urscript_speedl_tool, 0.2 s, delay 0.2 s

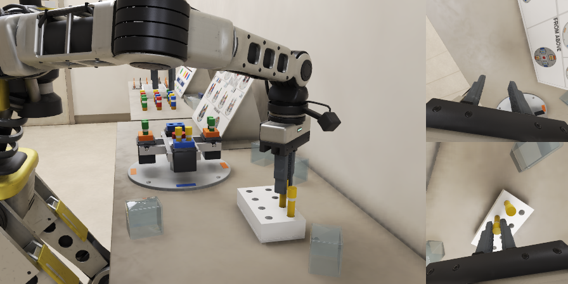R 128 289 719, 0 100 0, -55 0 -83, 14. L -151 196 1289, 0 100 0, 91 0 -40, 46. Base. Camera 367, 0 28 96, 100 0 0

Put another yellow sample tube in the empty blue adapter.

speedl(in_tool([-0.005, -0.002, -0.134, 0.00, 0.00, -0.02]), a=5) # right
rq_move(255) # right
speedl(in_tool([0.000, 0.000, 0.000, 0.00, 0.00, 0.00]), a=5) # left
rq_move(149) # left
set_base([0.000, 0.000, 0.00])
